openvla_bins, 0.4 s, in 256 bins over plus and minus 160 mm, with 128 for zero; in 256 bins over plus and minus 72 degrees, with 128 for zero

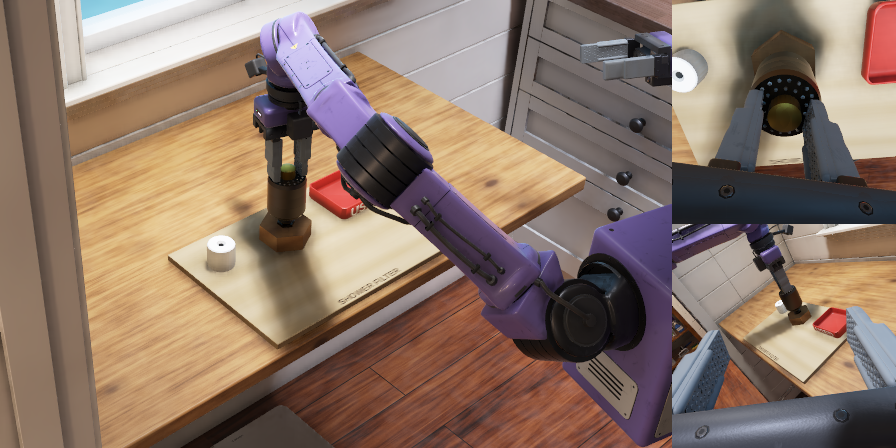R 402 -248 1707, -99 13 -8, -12 -37 92, 94. L -73 -85 1690, -5 80 60, 89 -23 39, 34. Base. Camera 1095, 5 -80 -60

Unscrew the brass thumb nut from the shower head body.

128 128 128 128 128 128 255 128 128 128 129 117 120 46 128 128 128
